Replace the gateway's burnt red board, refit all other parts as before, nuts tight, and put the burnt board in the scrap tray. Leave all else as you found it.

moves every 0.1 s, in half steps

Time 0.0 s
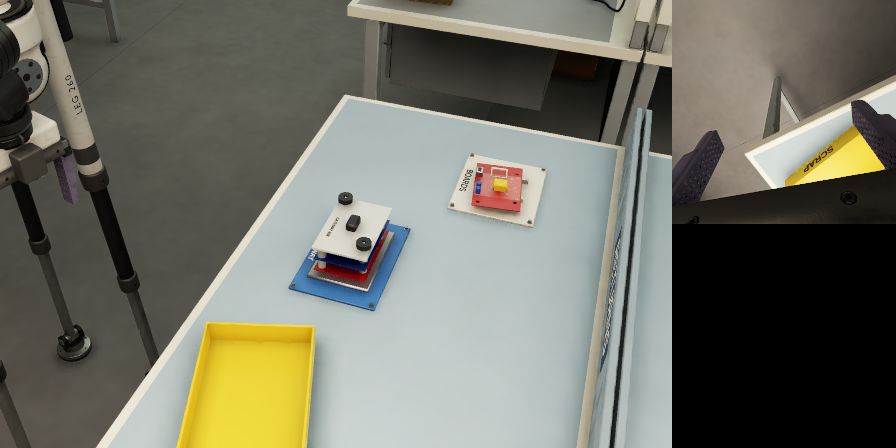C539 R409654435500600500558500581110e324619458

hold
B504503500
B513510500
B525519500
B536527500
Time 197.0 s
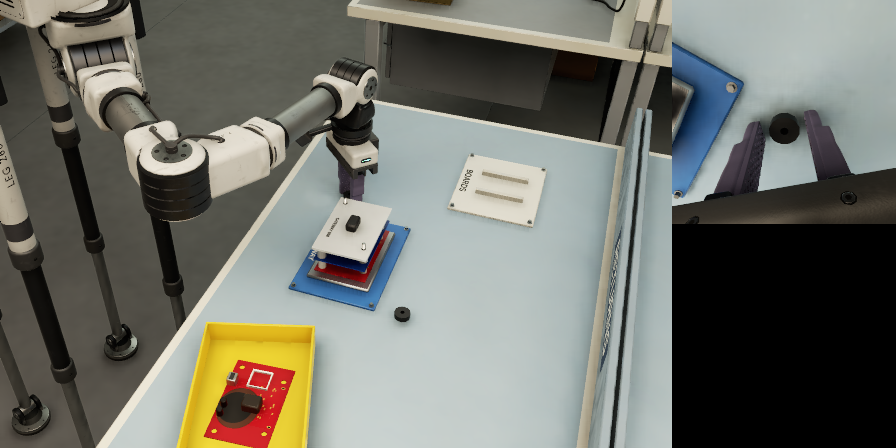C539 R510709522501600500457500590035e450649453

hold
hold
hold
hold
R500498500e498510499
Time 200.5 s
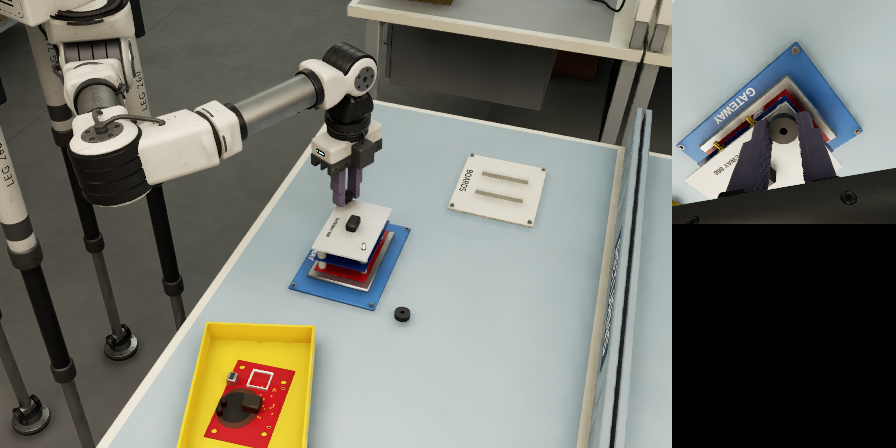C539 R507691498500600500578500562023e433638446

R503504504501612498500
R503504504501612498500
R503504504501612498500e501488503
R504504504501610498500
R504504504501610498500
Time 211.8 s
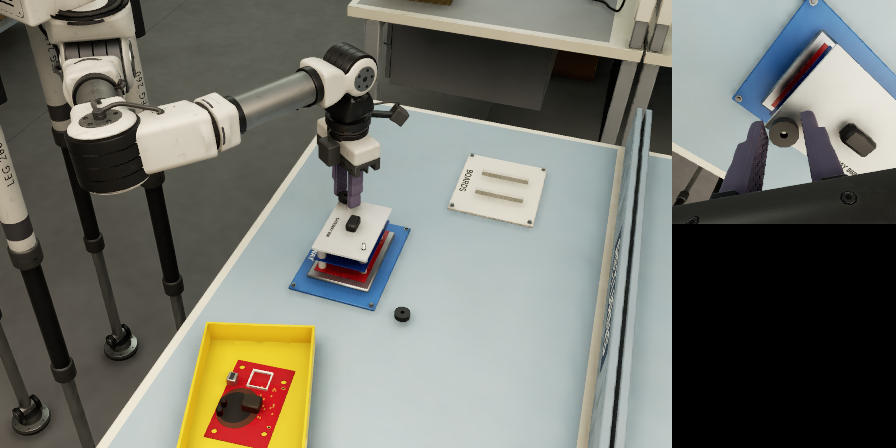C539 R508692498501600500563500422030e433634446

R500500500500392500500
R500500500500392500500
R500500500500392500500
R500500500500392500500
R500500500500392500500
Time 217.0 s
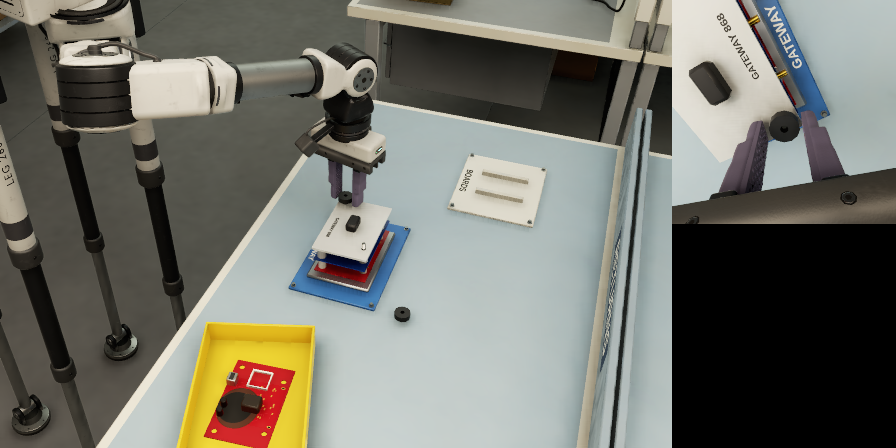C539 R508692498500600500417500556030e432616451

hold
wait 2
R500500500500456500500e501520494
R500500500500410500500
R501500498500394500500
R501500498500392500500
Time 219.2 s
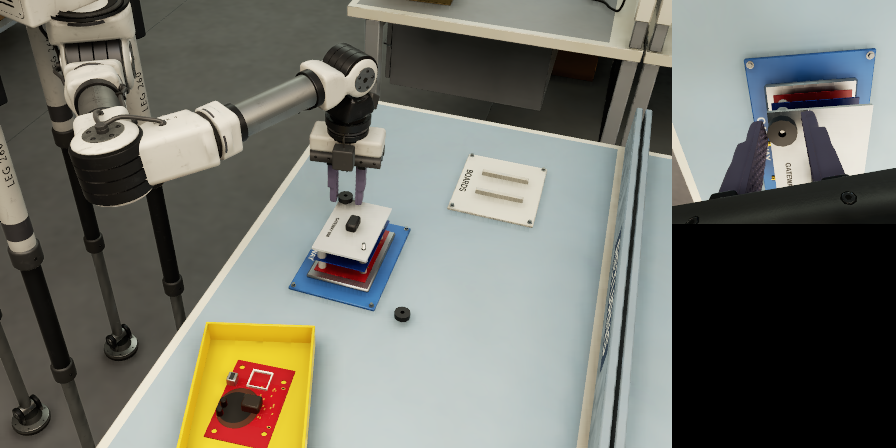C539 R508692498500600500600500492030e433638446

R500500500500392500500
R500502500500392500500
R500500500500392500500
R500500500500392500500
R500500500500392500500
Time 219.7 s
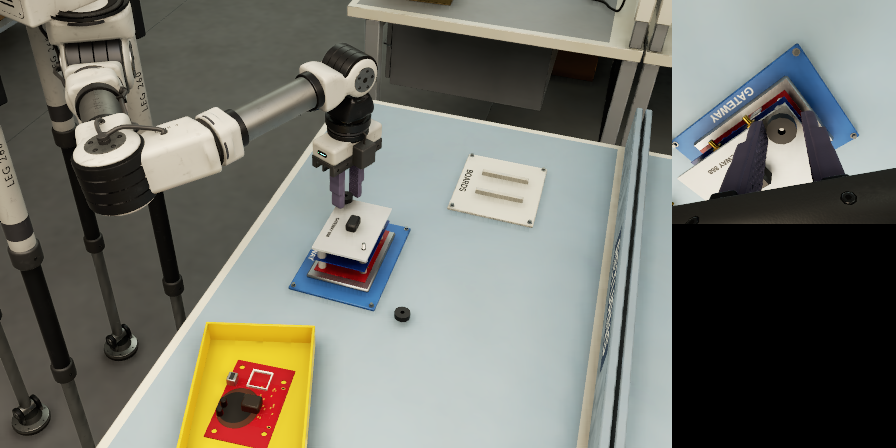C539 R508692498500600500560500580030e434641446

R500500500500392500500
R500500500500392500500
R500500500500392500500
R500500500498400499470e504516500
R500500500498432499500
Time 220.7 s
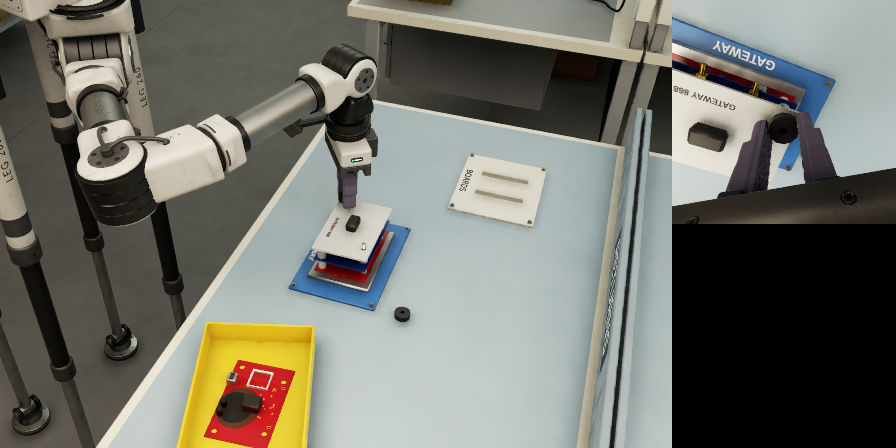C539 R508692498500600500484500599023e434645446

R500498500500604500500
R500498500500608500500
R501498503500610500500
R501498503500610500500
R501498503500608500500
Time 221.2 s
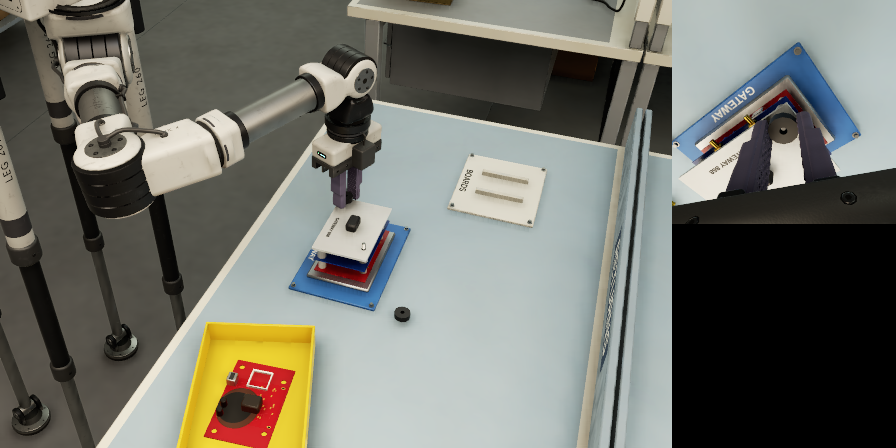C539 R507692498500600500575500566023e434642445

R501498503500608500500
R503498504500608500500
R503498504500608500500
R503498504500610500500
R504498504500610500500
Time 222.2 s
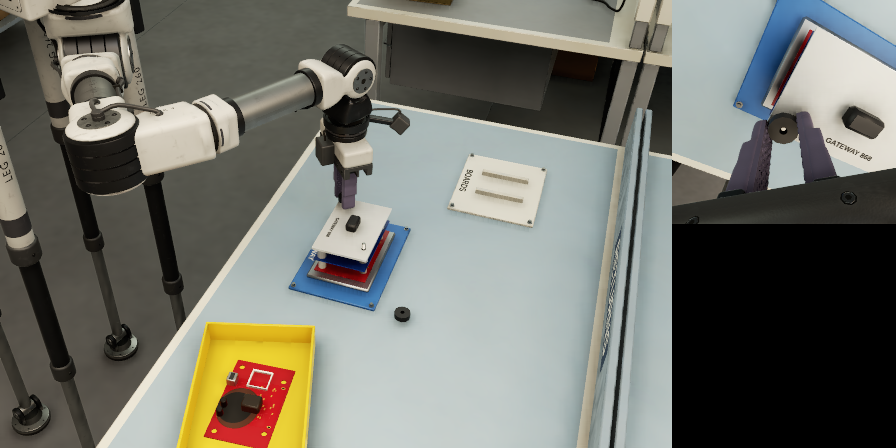C539 R507692498500600500525500403023e433634446

R507498504501608498500
R508498502500608500500
R508498502498610499500
R508498502499610497500
R508498502499608497500
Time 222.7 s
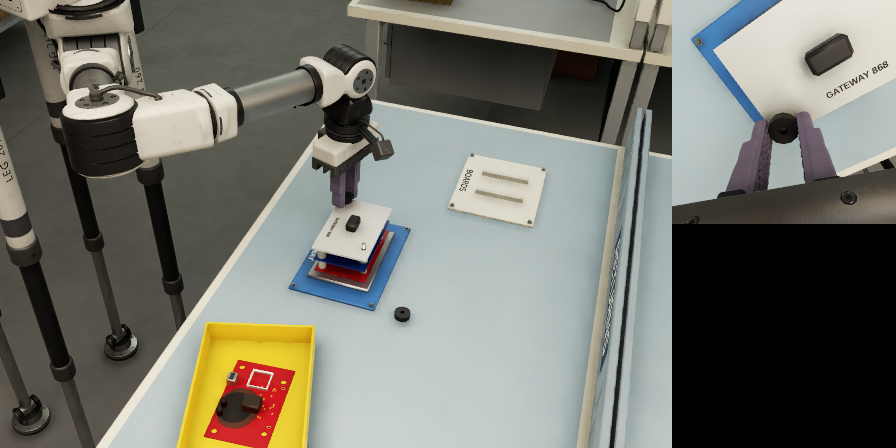C539 R507692498499600501431500427023e432628447

R507498499498608499500
R507498499498608499500
R507498499498610499500
R505498498498610499500
R504498500498608499500
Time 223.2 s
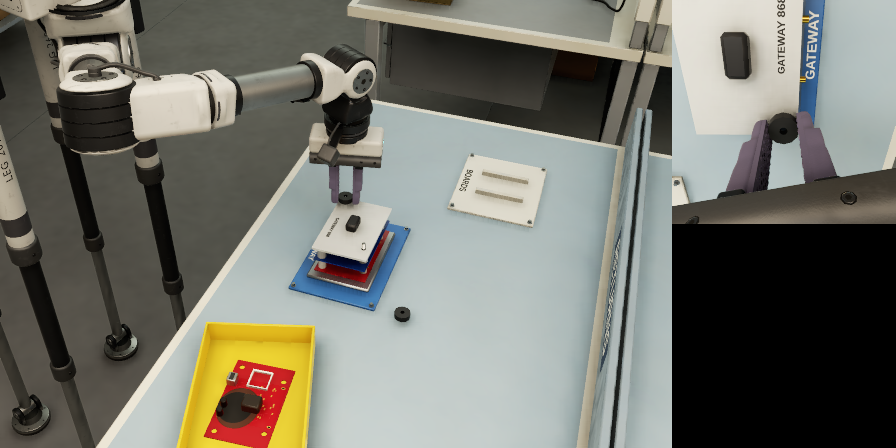C539 R507692498500600501402500520023e432621448

R504498500498602499510
R504498500498564499507
R503498499
R503498499497504501500
hold
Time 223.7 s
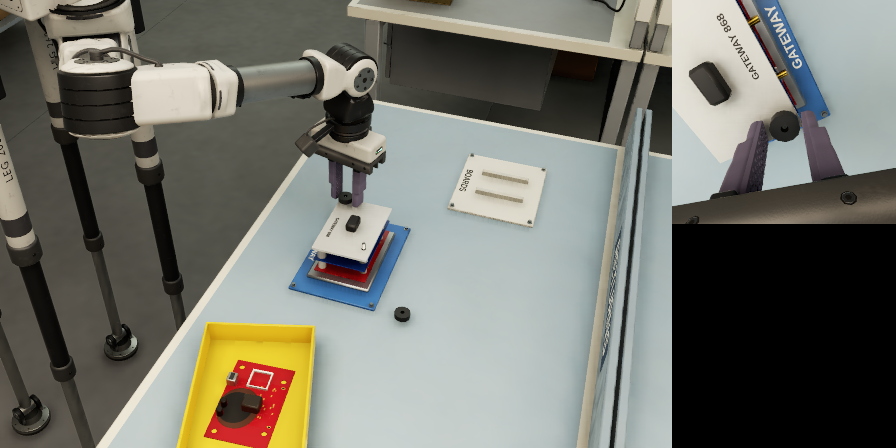C539 R508692498500600500417500556030e432617450

R500500500500500500500
hold
hold
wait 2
R500500500500454500500
R500500500500410500500
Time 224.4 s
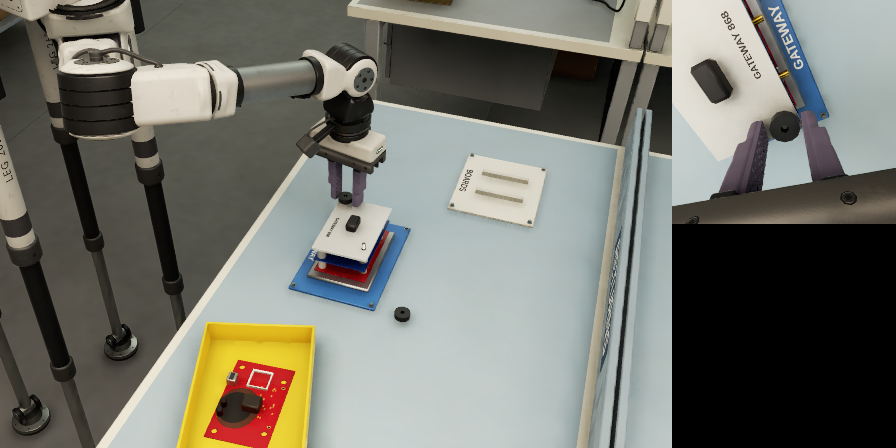C539 R508692498500600500410500545030e432618450

R500500500500394500500
R500500500500392500500
R499500497500392500500
R501500498500392500500e500532491
R500500500500392500500
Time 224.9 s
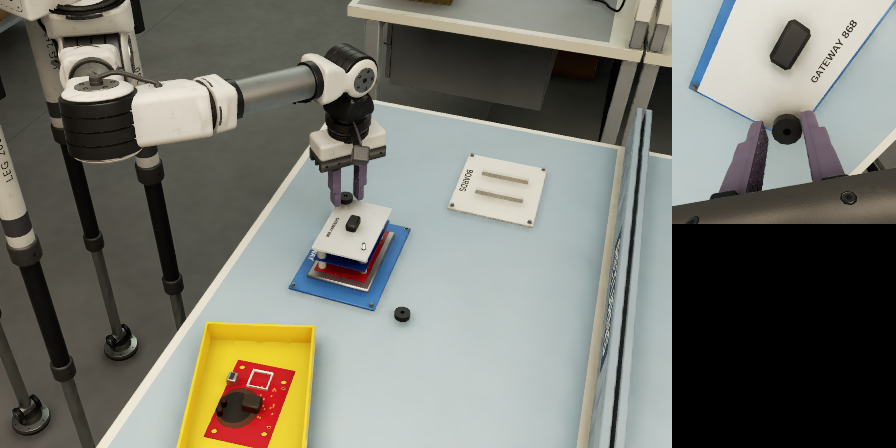C539 R508692498500600500409500458030e432625447

R500502500498392499500
R500500500498392499500
R500500500500392500500
R500500500500392500500
R500500500500392500500
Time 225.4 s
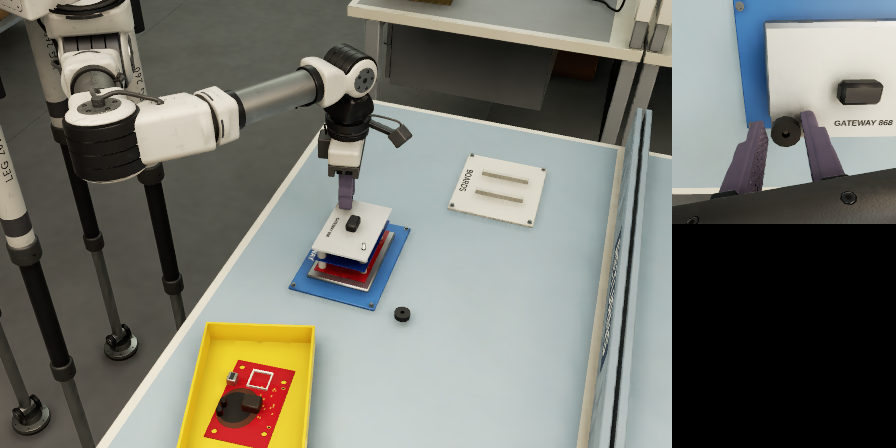C539 R508692498500600500498500400030e433630446

R500500500500392500500
R500500500500392500500
R500500500500392500500e503520499
R500500500500392500500
R500500500500392500500
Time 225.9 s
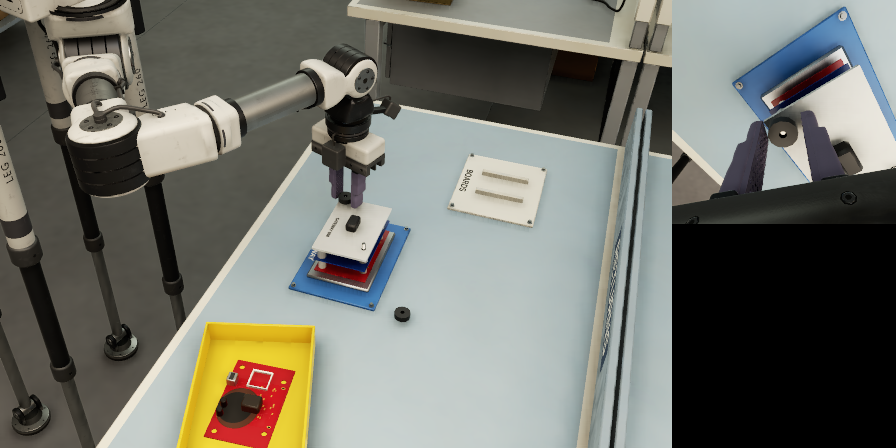C539 R508692498500600500584500445030e433635446

R500500500498390499500
R500500500498390499500
R500500500499392502500
R500500500499392502500
R500502500500392500500
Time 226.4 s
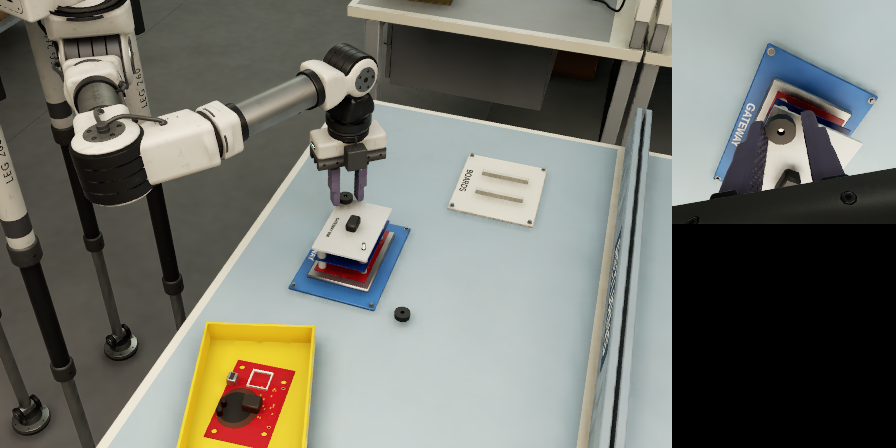C539 R508692498500600500591500542030e434638446

R500500500500392500500e501520498
R500500500500392500500
R499500502500392500500
R500500500500392500500
R500500500499392502500
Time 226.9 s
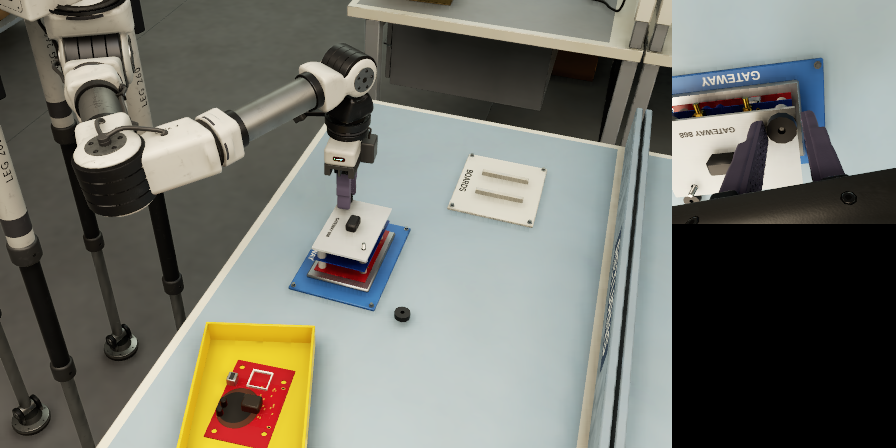C539 R508692498501600500513500599030e434642445

R500500500499398502470
R500500500500430500500
R500500500500468500500
R500500500500490500500
R500500500500504500500
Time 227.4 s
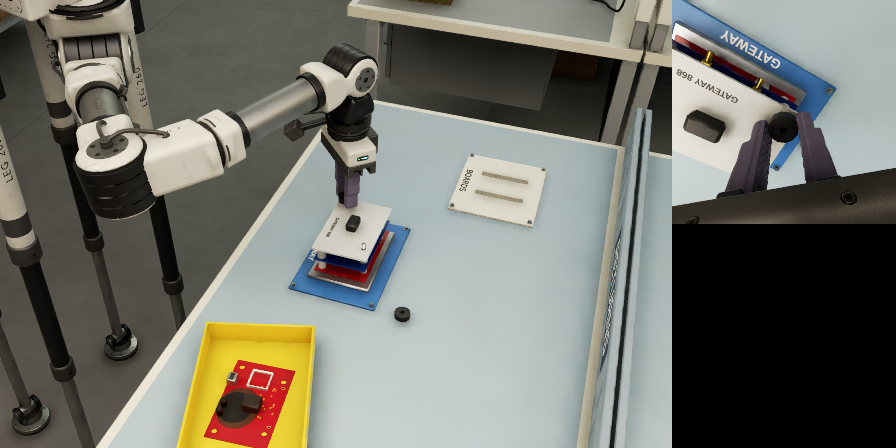C539 R508692498500600500460500592024e434643446

R500500500500544500500
R500502500500586500500
R500500500500606500500e498498499
R500500500500610500500
R499500502500610500500
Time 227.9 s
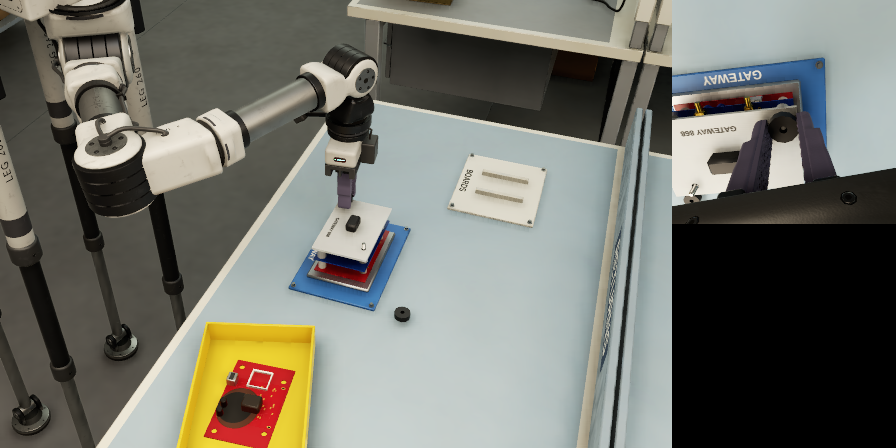C539 R508692498500600500532500595023e434641446

R501500503500608500500
R501500503500608500500
R501500503500610500500
R500500504500610500500
R502500505500608500500e502492501
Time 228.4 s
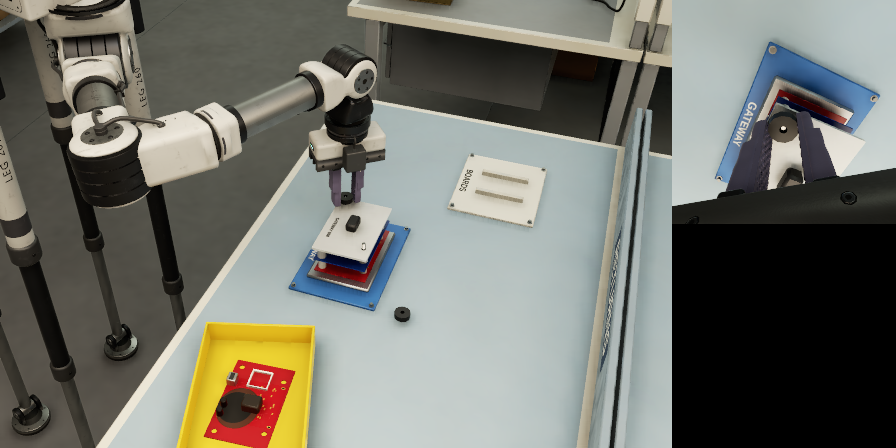C539 R507692497500600500598500522023e433638446

R502500505500608500500
R504500504500610500500
R504500504500610500500
R506500505500608500500
R506500505501608498500
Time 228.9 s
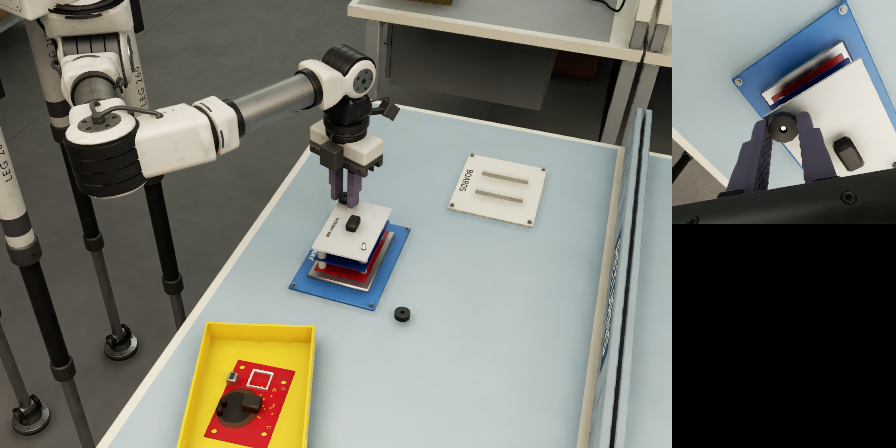C539 R507692498500600500577500436023e433634446

R507500504501610498500
R507500504501610498500
R507500504499610497500e503488504
R508500502499610497500
R508500502499608497500
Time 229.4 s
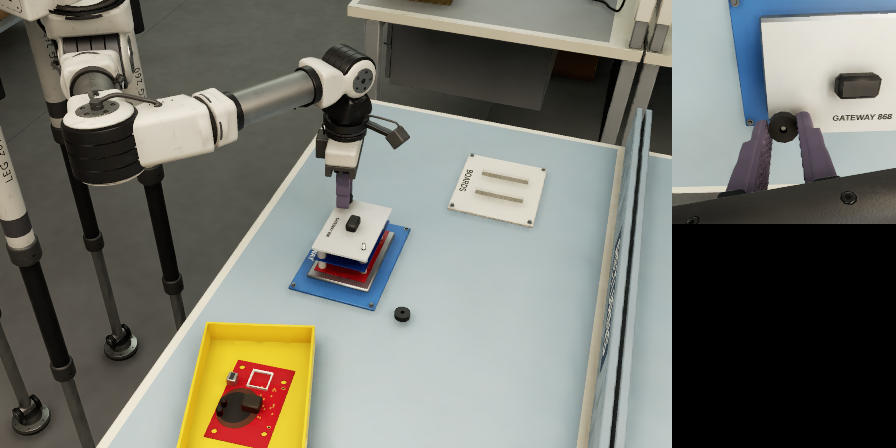C539 R507692498499600500486500401023e432630446

R508500502498608499500
R509500500498610499500
R507500499498610499500
R507500499498610499500
R507500499498610499500
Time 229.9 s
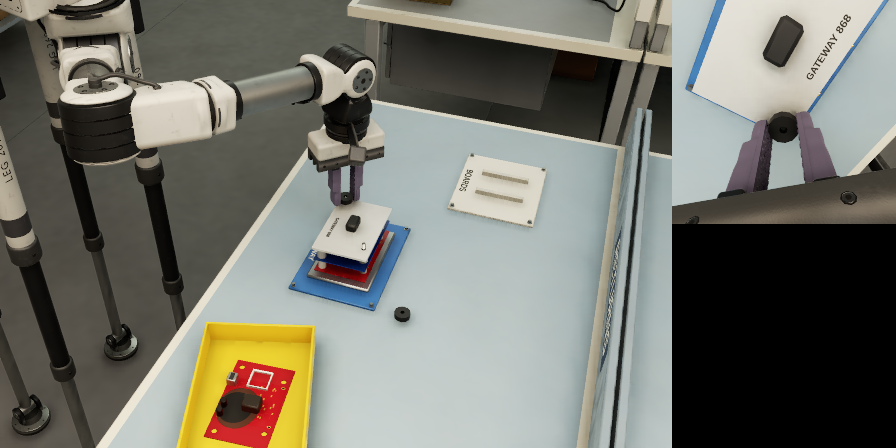C539 R507692498500600501405500470023e432624448

R505500498498608499500e502480505
R505500498498608499500
R505500498500602500510
R503500499500566500507
R503500499
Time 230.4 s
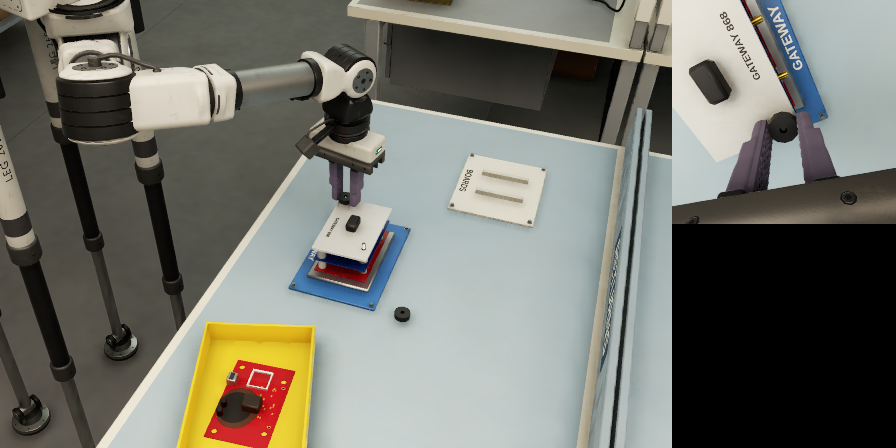C539 R507692498500600500416500554023e432618449

hold
hold
hold
hold
hold
R500500500500456500500
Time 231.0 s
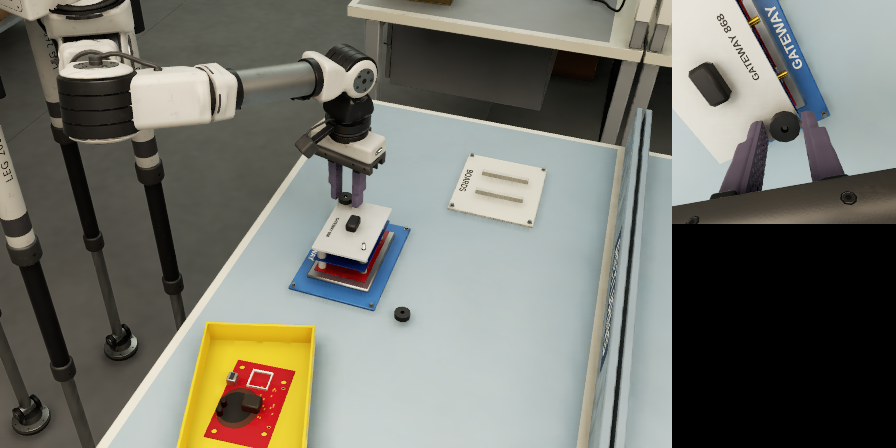C539 R508692498500600500417500555030e432618449

R500500500500412500500
R500500500498396499500
R500500500498394499500
R500500500499392502500
R501500498500394500500e503528495
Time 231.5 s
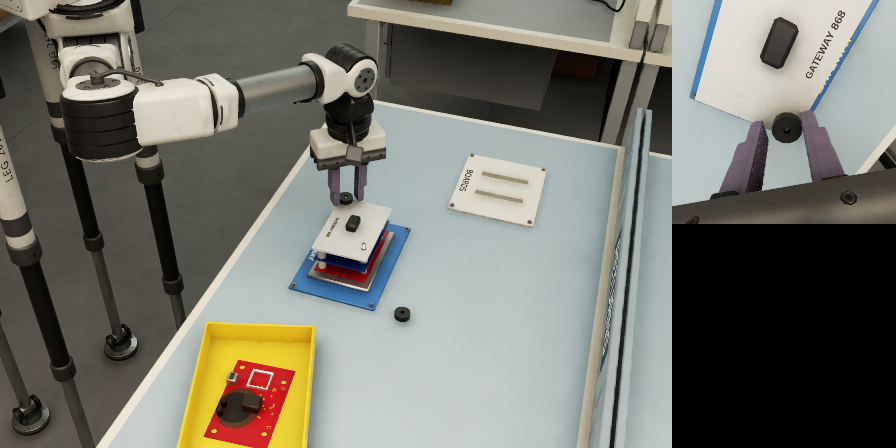C539 R508692498500600500409500459030e433624448

R500502500500394500500
R500502500500394500500
R500500500500394500500
R500500500500394500500
R498500499500392500500
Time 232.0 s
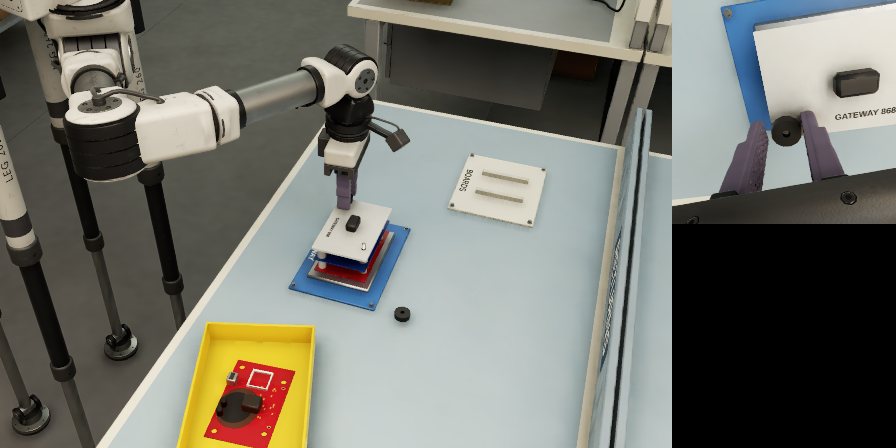C539 R508692498500600500485500401030e433630447

R500500500500392500500
R500500500500394500500e500524496
R500500500500394500500
R500500500500394500500
R500500500500394500500
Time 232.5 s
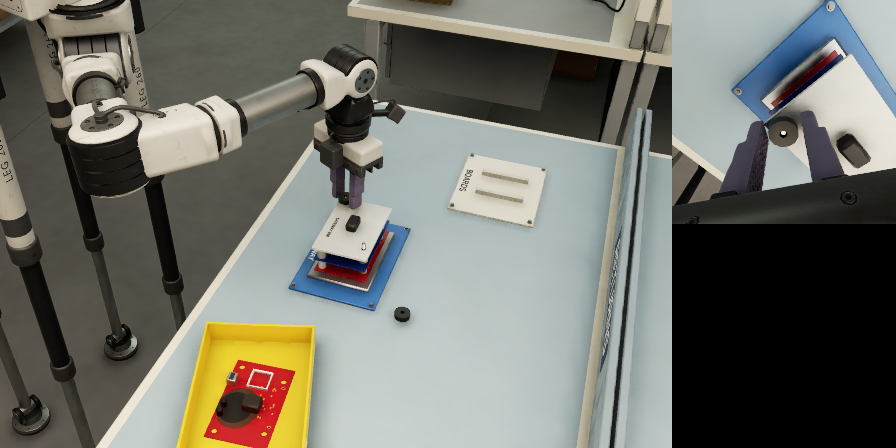C539 R508692498500600500568500427030e433635446

R500500500500394500500
R500500500500392500500
R500500500500392500500
R500500500500400500470
R500500500500432500500
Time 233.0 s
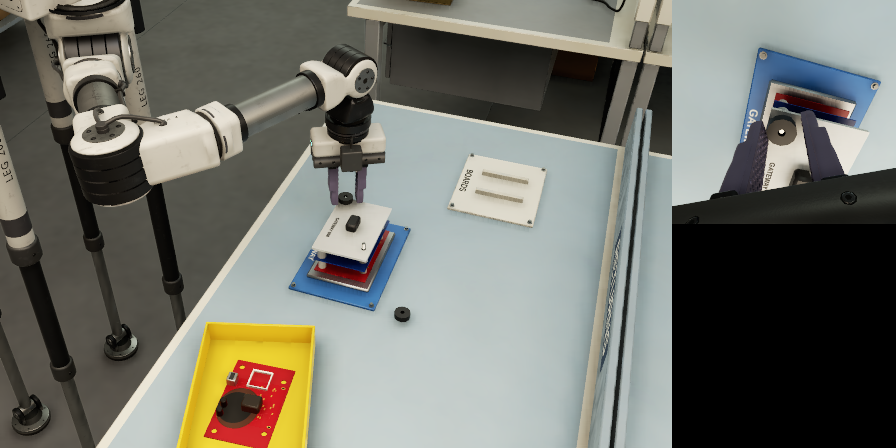C539 R508692498500600500598500522030e433638446

R500500500500468500500
R500500500500490500500
R504500500501504498500
R504500500501542498500
R504500500501582498500e498498499
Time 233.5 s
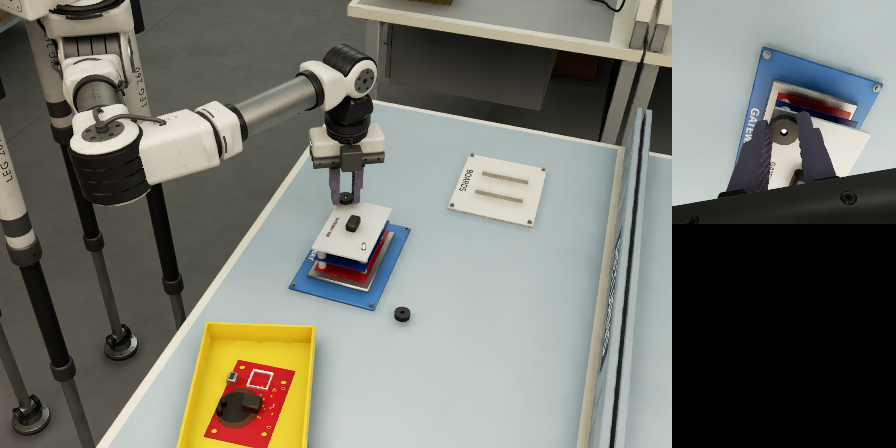C539 R507692498500600500600500510023e433638446

R504500500499600497500
R504500500499604497500
R504500500499604497500
R504500500498604499500
R504500502498606499500
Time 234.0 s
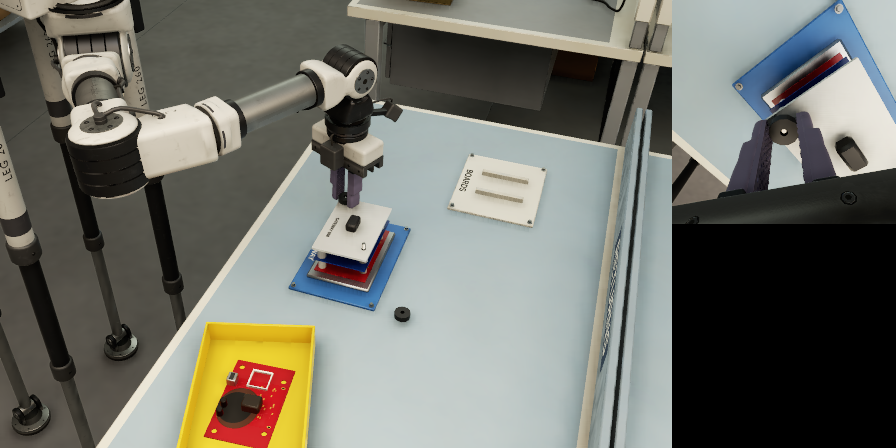C539 R507692498499600500566501425023e433635446

R504500502498606499500
R504500502498604499500
R504500502498604499500
R504500502498604499500
R504500502498598499500e501488503
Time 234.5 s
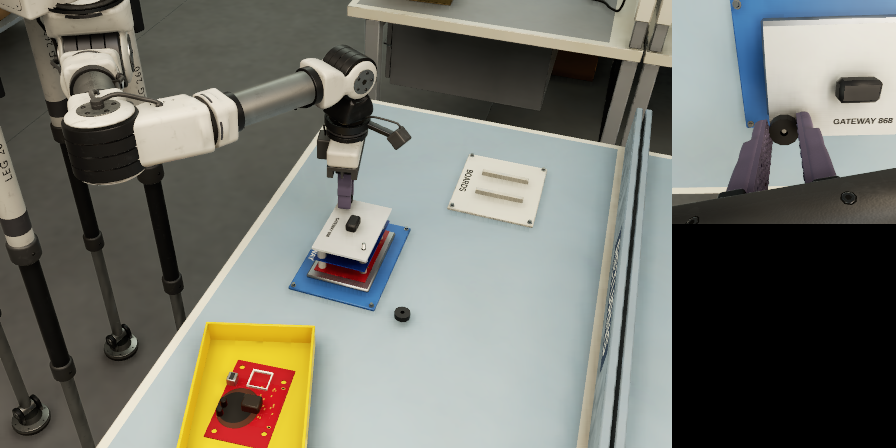C539 R507692498500600501478501403023e432630446

R504500502498562499500
R504500502498524499500
hold
hold
R504500502498538499500
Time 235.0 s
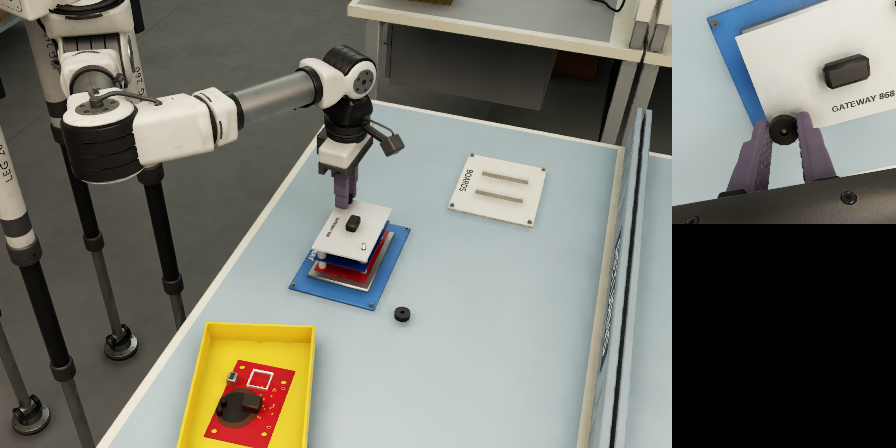C539 R507692498500600501458501409023e432630446

R504500502498576499500
R504500502498590499500
R504500502497584501500
R504500502499554502500
hold
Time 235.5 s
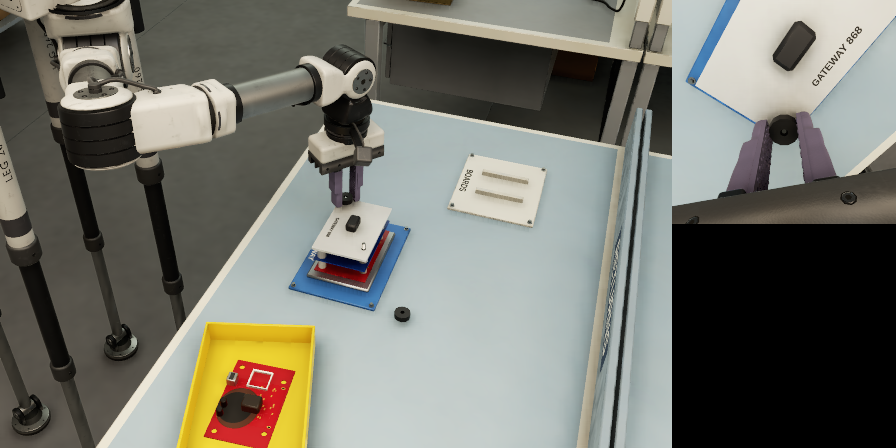C539 R507692498500600500413500451023e432626447

R504500502500506500500
hold
hold
R504500502500540500500
R504500502500578500500
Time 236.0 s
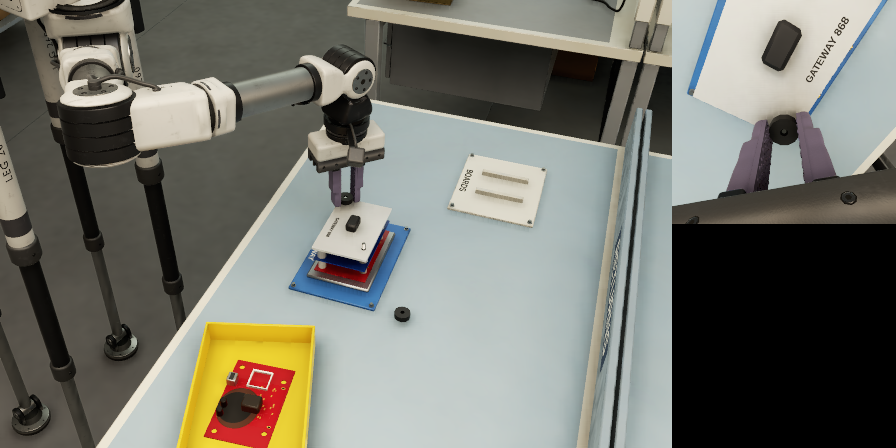C539 R507692498501600500407501462023e432625447

R504500502500594500500
R505500503500592500500
R505500503500562500500
hold
hold
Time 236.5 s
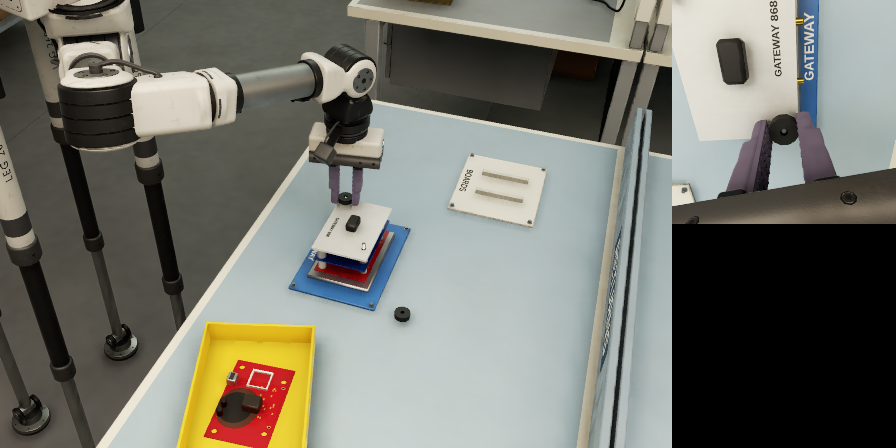C539 R507692498500600499401500516023e432621449

hold
R505500503503508499512
hold
hold
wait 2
R500502500500506500500
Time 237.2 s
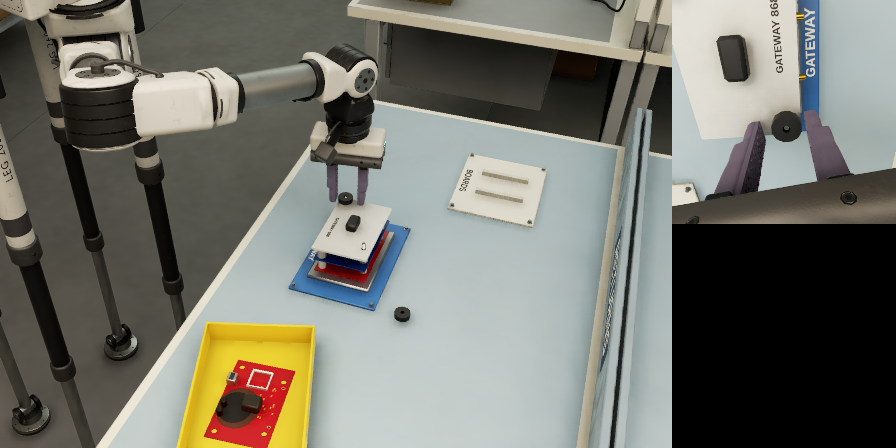C539 R508692498500600500402500519035e433621449

R498492499
R500478500
R504470493500492500500
R509472478500476500500e493506496
R517482457500466500500
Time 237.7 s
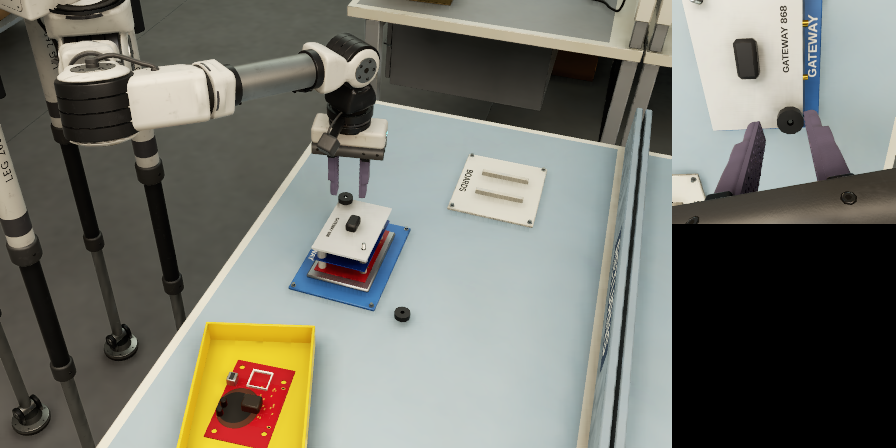C539 R509687496500600500401500512035e432620449

R526492435500462500500
R533500421500460500500
R537508413500462500500
R538514412500462500500
R538520412500462500500
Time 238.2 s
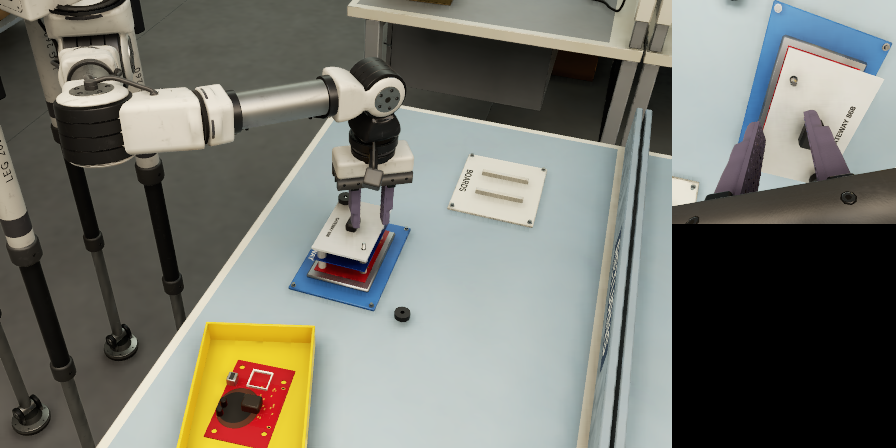C539 R517687475500600500403500477035e431626447

R537524413500462500500
R536530415498460499500
R533538421498460499500
R530546432500462500500
R523546449500462500500
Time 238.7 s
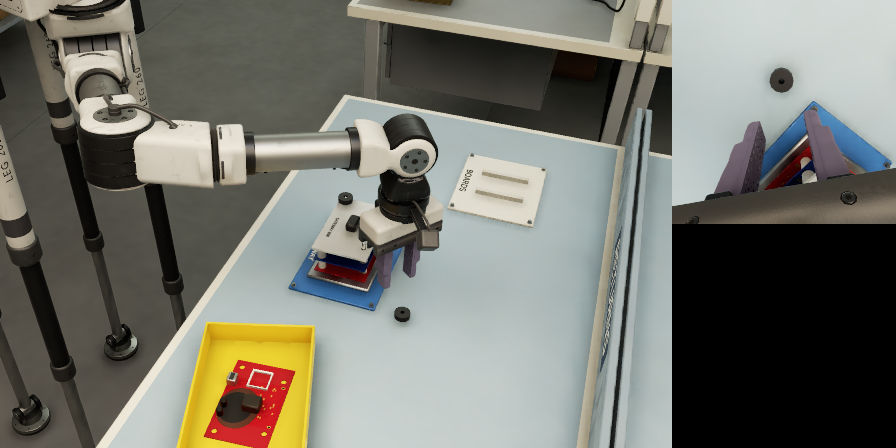C539 R527696453500600501417500444035e436634447

R513540471498462499500
R506528488499444497500
R503512495499416497500
R501502498500396500500
R499500502500390500500
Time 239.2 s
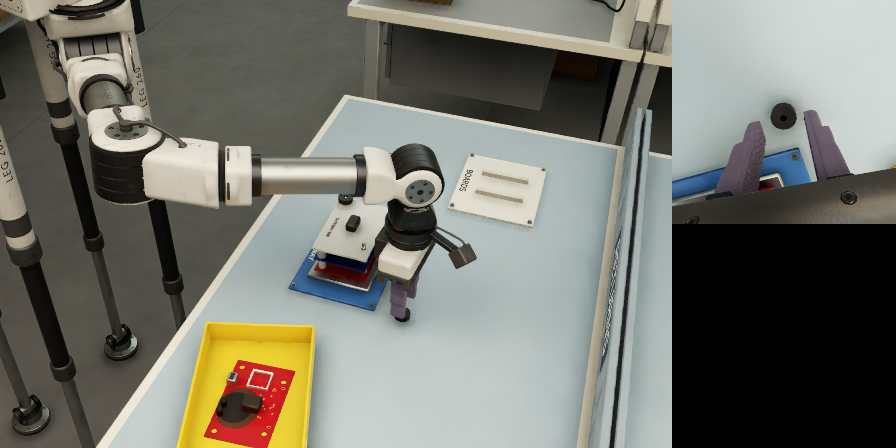C539 R529702449500600500468500405035e438639447

R499500502500388500500
R500500500501388498500
R500500500501388498500
R500500500500390500500
R500500500500390500500
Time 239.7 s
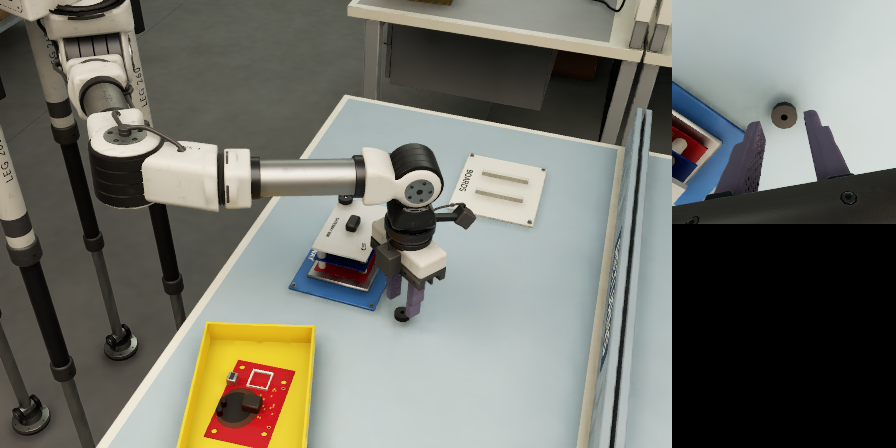C539 R529702449500600500557500418035e438640447

R500500500500388500500
R500500500500388500500
R500500500500388500500
R500500500500388500500
R500500500500388500500
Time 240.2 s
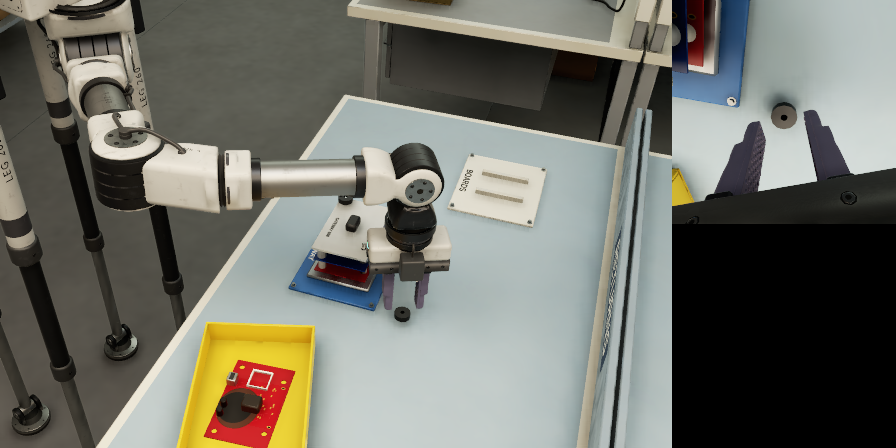C539 R529702449500600500598500519035e438641447

R500500500500390500500e498510499
R500500500502390501500
R500500500502388501500
R500500500500388500500
R500500500500414500500
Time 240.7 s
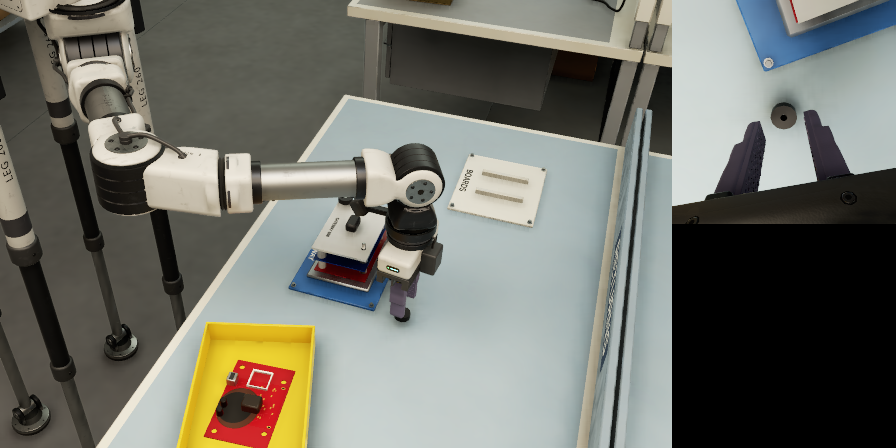C539 R529702449500600500534500594035e438642447

R500500500500458500500
hold
hold
R500512500
R500526500
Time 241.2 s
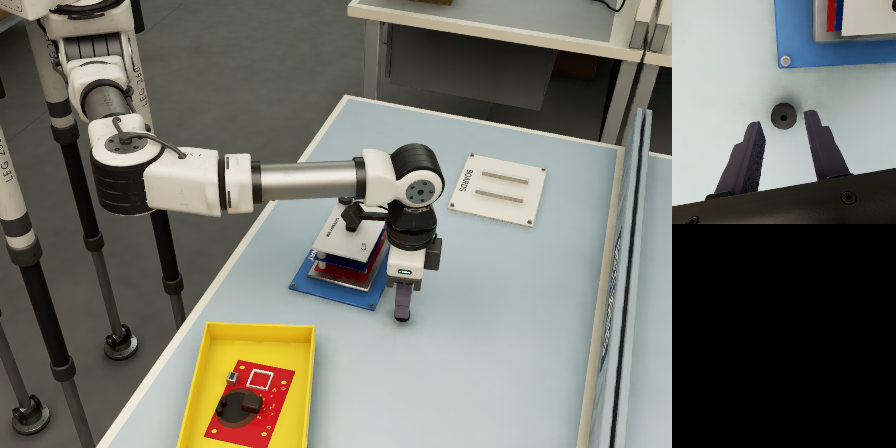C539 R529702449500600500516500599035e438643447

R500532500
R500528500
R500516500
hold
hold
R500500500500500500465
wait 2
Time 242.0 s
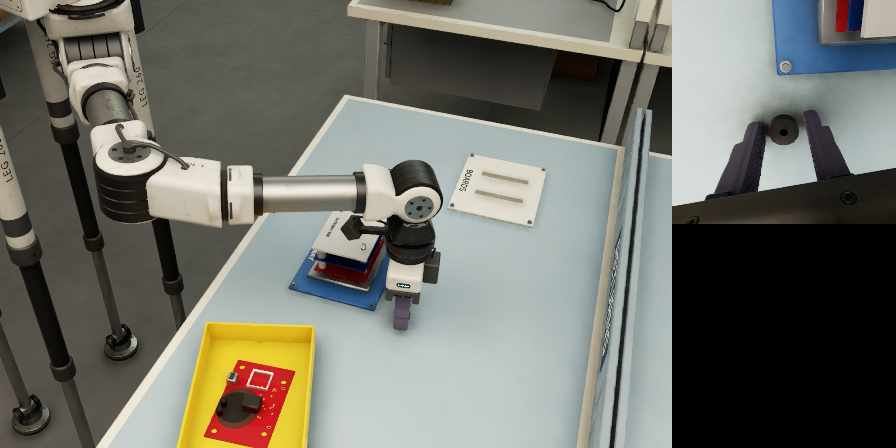C539 R529709449500600500516500599035e438646447

hold
hold
hold
R500498500
R500492500
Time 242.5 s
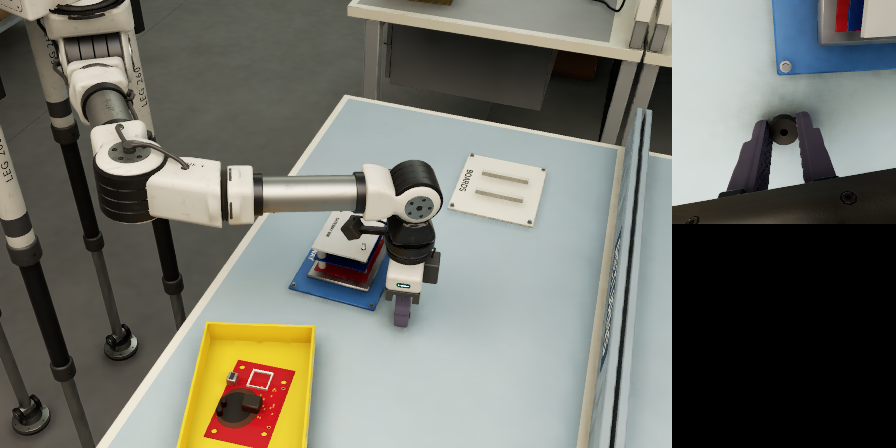C539 R529709449500600500516500599022e438645447

R499482502500498500500
R494458508500494500500
R486436520500490500500
R471428539500484500500
R459430558500478500500
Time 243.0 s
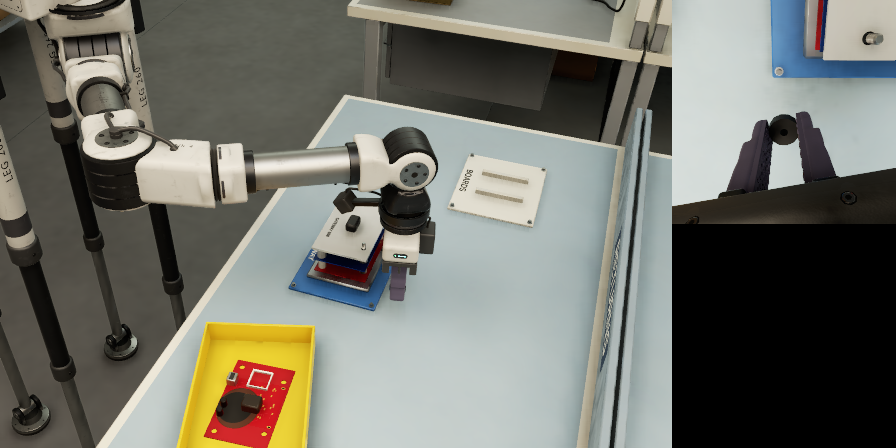C539 R526698452500600500511500599022e435639446

R452444568500476500500
R452460568502476501500
R462482553502480501500
R475500537502486501500
R488506519
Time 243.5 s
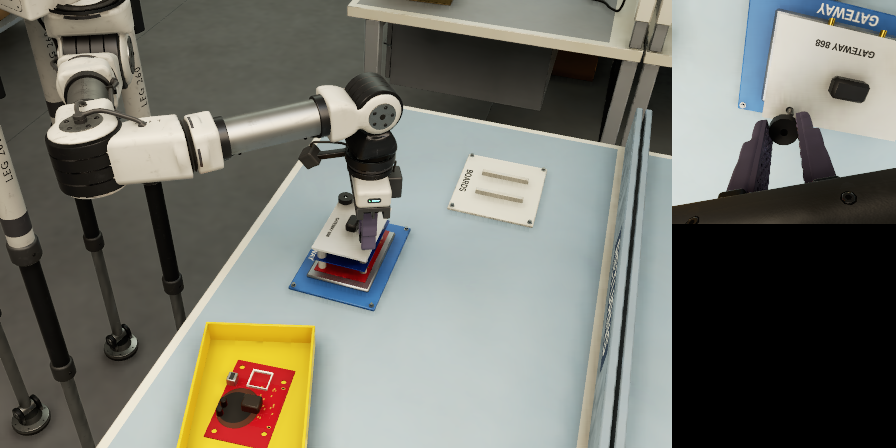C539 R515688468500600500490500600022e427634444

R497502505500498500500
hold
R500500500
R500502500
R500504500
R500508500
